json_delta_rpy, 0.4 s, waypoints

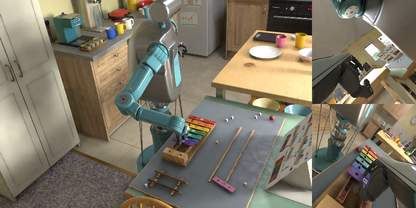R 202 -479 60, -8 3 -100, 36 93 0, 11, tips 17 28 107, 17 64 108, 6 45 63. L 159 321 182, 59 -49 -64, -49 41 -76, 19, tips 16 -23 106, 17 -71 108, 7 -44 74. Base. Camera 368 -1693 1098, -19 82 -54, 98 17 -9

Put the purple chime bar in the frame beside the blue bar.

{"right": {"position": {"x": 0.0, "y": 0.2, "z": -9.4}, "grip": 0.00, "thumb": {"thumb_x": -0.3, "thumb_y": 6.8, "thumb_z": -3.9}, "index": {"index_x": 1.4, "index_y": -8.1, "index_z": -3.7}, "middle": {"middle_x": 0.0, "middle_y": 0.1, "middle_z": 0.0}}, "left": {"position": {"x": 0.1, "y": 0.1, "z": 0.0}, "thumb": {"thumb_x": -0.1, "thumb_y": -0.1, "thumb_z": -0.1}, "index": {"index_x": 0.0, "index_y": 0.0, "index_z": -0.1}, "middle": {"middle_x": 0.0, "middle_y": 0.1, "middle_z": -0.5}}, "base": {"forward": 0.0, "left": -0.1, "turn_left": 0.0}}
